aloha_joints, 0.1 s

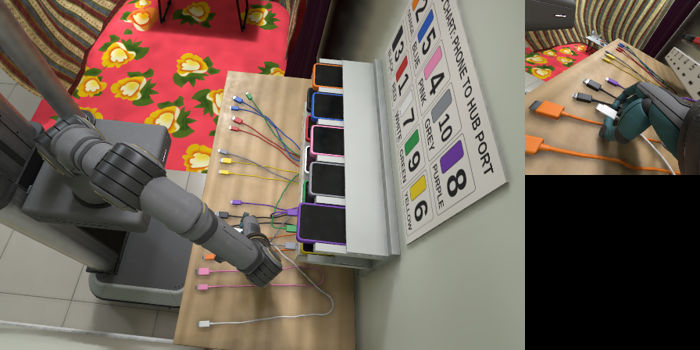R joints 33 52 12 88 22 72 -115, 407 -66 -1, -34 6 -94, 9 100 3, 10, tips 14 24 90, 15 56 92, 5 37 62. Torso joints 527. Base. Camera 459 -325 832, -1 46 -89, 99 10 4
[0.579, 0.914, 0.211, 1.542, 0.390, 1.250, -1.999, 0.12, 0.014, 0.024, 0.090, 0.015, 0.056, 0.092, 0.005, 0.037, 0.062, 0.527, 0.000, 0.000, 0.000]

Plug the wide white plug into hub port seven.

[0.581, 0.920, 0.212, 1.544, 0.391, 1.249, -2.002, 0.13, 0.015, 0.025, 0.091, 0.015, 0.053, 0.092, 0.005, 0.037, 0.063, 0.527, 0.000, 0.000, 0.000]
